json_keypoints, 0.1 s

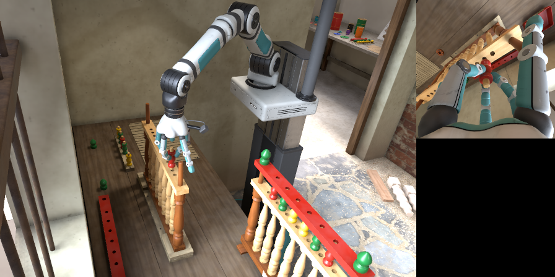R 608 379 373, 2 0 -100, 100 1 2, 15, tips 0 -14 144, 98 -32 141, 9 13 145, -10 13 145, -93 -30 144. Base. Camera 890 1251 1004, -36 -77 -52, -92 38 7
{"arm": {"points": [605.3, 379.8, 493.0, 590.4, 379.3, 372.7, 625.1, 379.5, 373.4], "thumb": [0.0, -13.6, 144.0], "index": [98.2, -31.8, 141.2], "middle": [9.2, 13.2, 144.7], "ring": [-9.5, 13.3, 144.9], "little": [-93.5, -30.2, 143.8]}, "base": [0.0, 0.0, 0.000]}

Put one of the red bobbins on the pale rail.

{"arm": {"points": [602.5, 378.9, 489.5, 594.8, 378.4, 369.3, 614.9, 378.6, 369.7], "thumb": [0.0, 11.5, 125.4], "index": [100.1, -33.0, 139.6], "middle": [-8.6, -6.8, 126.7], "ring": [7.8, -8.3, 125.4], "little": [-93.4, -30.1, 143.8]}}
